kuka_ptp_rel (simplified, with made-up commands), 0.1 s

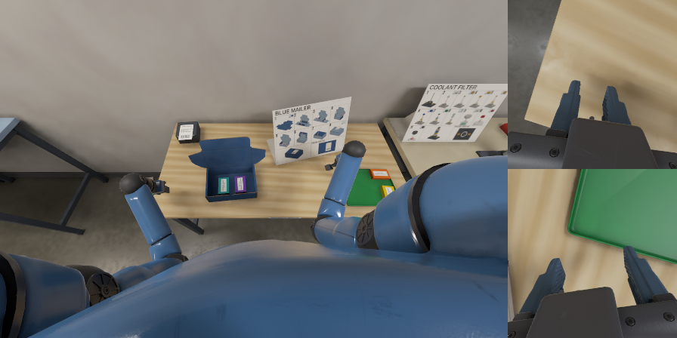R joints 37 9 101 -11 -96 35, 422 -521 88, 8 -29 -95, -96 -27 0, 74. L joints 23 2 108 6 -94 -20, 477 357 78, 29 1 -96, 2 -100 0, 30. Torso joints 717. Base. Head -10 60. Camera 96 -12 826, 49 -9 -87, -18 -98 0

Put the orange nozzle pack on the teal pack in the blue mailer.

R: PTP_REL {A1 2.50, A2 2.34, A3 -3.48, A4 0.47, A5 1.15, A6 0.91}
